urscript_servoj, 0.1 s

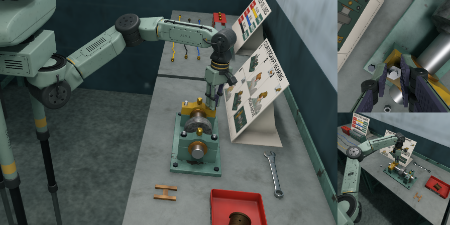R joints -50 115 93 74 -115 -95 -153, 801 103 986, 0 1 -100, -79 -62 0, 18. Torso joints 618. Base. Camera 683 -1016 1651, -3 84 -55, 99 8 6
servoj([-0.8649, 2.0141, 1.6181, 1.2984, -2.0072, -1.6502, -2.6748])
rq_move(216)
set_torso([0.618])
set_base([0.000, 0.000, 0.0000])

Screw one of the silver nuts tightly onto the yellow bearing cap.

servoj([-0.8708, 1.9938, 1.5871, 1.3072, -1.9801, -1.6677, -2.4870])
rq_move(255)
set_base([0.000, 0.000, -0.0001])
